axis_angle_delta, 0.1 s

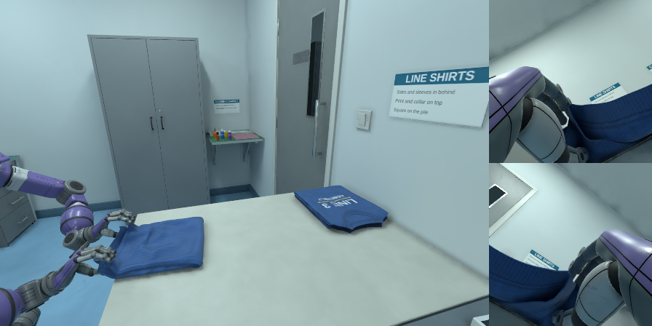R 609 -103 844, 97 8 -22, 22 2 97, 40, tips 15 19 124, 21 74 125, 4 74 125, -13 74 122. L 608 86 845, 97 -8 -22, -22 2 -97, 39, tips 15 -19 124, 21 -74 125, 4 -74 125, -12 -74 121. Base. Camera 935 -748 1334, 14 94 -30, 99 -15 -2

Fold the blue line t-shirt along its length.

right position: 0.7 0.0 -0.1; rotation: -0.03 1.00 0.00 5.0; gripper: 4.0; thumb: 0.0 0.0 0.0; index: 0.0 0.0 0.0; middle: 0.0 0.0 0.0; ring: 0.0 0.1 -0.1
left position: 0.8 0.0 0.1; rotation: 0.15 0.99 -0.01 4.6; gripper: 4.0; thumb: 0.0 0.0 0.0; index: 0.0 0.0 0.0; middle: 0.0 0.0 -0.1; ring: 0.0 0.0 0.0
base: 0.0 0.0 0.0
